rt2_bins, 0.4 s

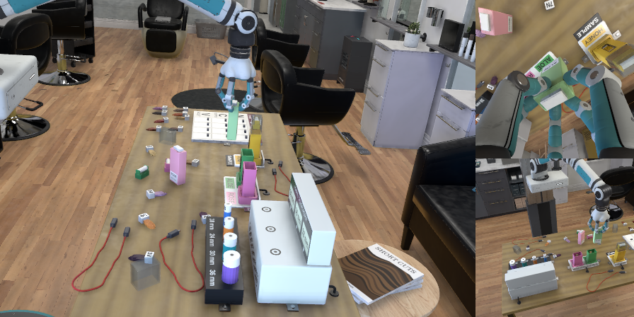R 736 192 247, -1 1 -100, 98 -18 -1, 27, tips 0 -22 147, 30 -10 146, 12 18 146, -12 18 146, -30 -10 146. Camera 517 -1210 703, 16 90 -41, 99 -13 8

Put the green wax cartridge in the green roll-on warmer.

0 159 88 122 127 130 145 235 128 128 128 128 128 128 128 128 128 128 128 128 128 128 128
